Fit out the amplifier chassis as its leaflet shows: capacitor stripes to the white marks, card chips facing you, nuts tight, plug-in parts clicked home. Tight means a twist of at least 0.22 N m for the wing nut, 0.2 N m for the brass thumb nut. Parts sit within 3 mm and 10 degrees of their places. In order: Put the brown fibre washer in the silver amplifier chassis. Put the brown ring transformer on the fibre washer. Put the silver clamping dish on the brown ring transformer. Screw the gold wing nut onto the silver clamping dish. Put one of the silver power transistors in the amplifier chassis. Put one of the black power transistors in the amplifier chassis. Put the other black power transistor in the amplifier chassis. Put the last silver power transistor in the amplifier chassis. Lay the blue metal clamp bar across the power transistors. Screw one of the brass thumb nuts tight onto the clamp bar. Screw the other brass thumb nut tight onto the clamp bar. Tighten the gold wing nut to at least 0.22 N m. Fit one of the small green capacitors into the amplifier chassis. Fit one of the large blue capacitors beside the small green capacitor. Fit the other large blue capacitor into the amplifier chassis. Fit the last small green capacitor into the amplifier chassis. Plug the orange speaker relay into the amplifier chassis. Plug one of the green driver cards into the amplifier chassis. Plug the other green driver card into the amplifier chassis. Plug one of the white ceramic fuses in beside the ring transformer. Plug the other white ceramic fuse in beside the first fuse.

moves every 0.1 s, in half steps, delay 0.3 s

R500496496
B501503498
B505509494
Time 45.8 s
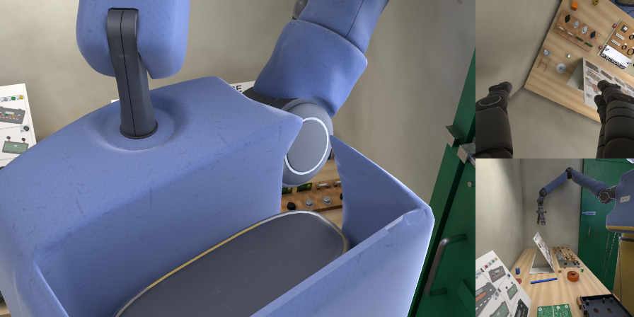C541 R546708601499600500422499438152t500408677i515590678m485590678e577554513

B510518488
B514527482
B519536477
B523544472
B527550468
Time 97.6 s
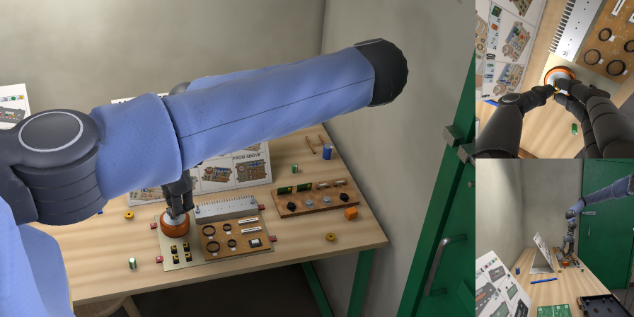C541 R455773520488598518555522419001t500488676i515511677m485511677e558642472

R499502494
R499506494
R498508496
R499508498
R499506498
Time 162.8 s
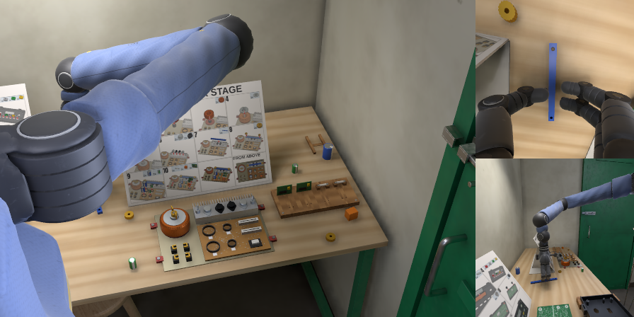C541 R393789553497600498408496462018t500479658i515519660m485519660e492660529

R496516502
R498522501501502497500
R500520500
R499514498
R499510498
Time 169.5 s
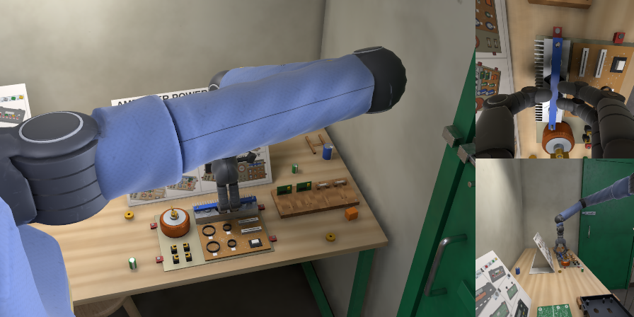C541 R488785533500600497525497403006t500484659i515513660m485513660e557646472

R501484497500500500500t500495500i500505500m500504500
R504470495500498500500t500492500i500508500m500509500
R527460487t500493500i500508500m500508500
R556462478
R589476467502500499500
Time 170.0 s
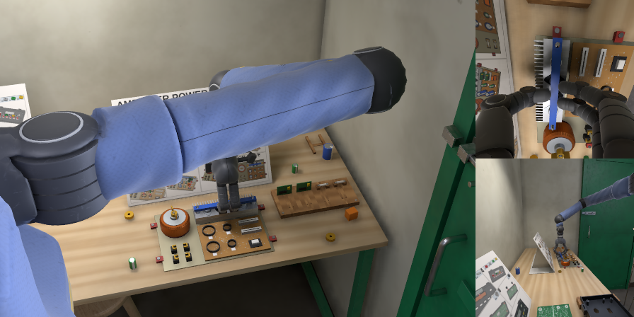C541 R488784533499600496524496403014t500480659i515517660m485516661e558645470

R611490462
R624500459503500501500
R624506459
R623510458t500501500
R624510459502500499500
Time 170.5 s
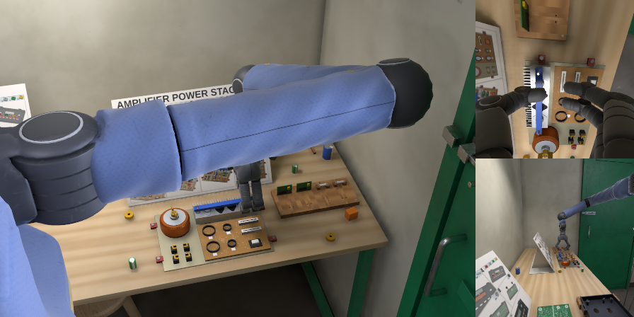C541 R509778527500600497525498403027t500474659i515524660m485524661e568642449

R622512460504500498500
R618514461504500500500
R603516464
R587518471
R556520481
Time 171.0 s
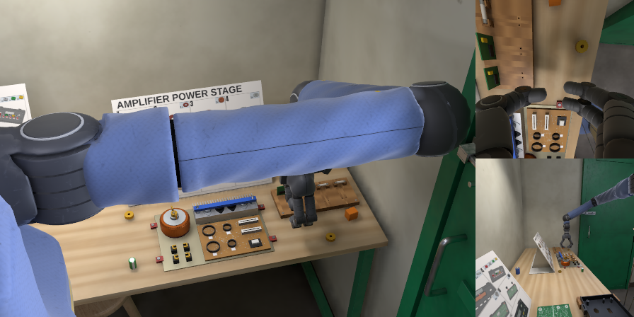C541 R541782517499600499525499403026t500475659i515524660m485524661e573637429

R530520488
R511512494
R504502498502500499500
hold
R498496496
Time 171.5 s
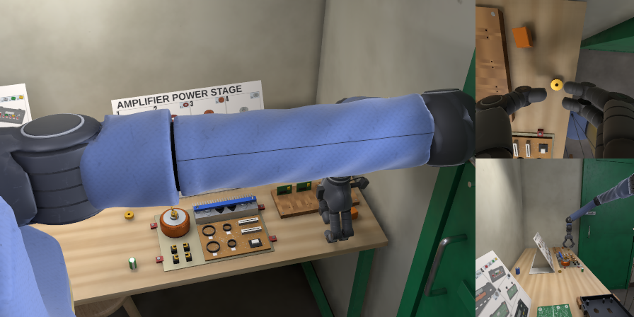C541 R558788511499600500525500403026t500475659i515524660m485524661e574636425

R496498497
R498506496
R497514495501500497500
R497520495
R496520497
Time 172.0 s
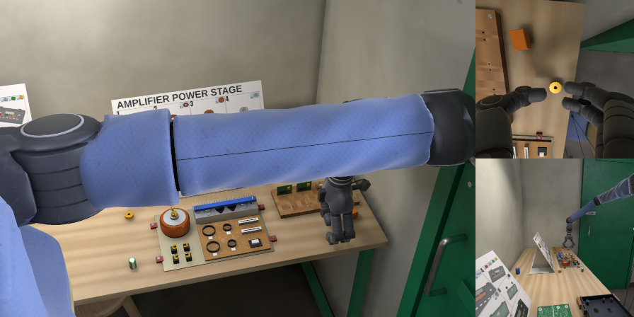C541 R558788512499600500525501403026t500475659i515524660m485524661e574636425

R499516498
R499508498
R498502496
hold
hold
